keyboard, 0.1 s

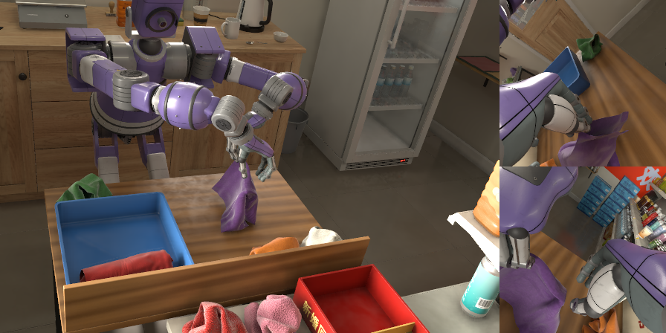R 125 748 1194, 0 100 0, 92 0 38, 27, tips 15 26 124, 21 68 125, 4 68 125, -13 68 121. L 83 763 1303, 7 99 -15, 91 0 42, 0, tips 14 -44 125, 22 -52 125, 3 -51 127, -13 -47 122. Base. Camera 927, 8 52 85, 99 -16 0

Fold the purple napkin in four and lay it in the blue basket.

R> a6 r6 s7 i1 e2 L> d1 r3 q1
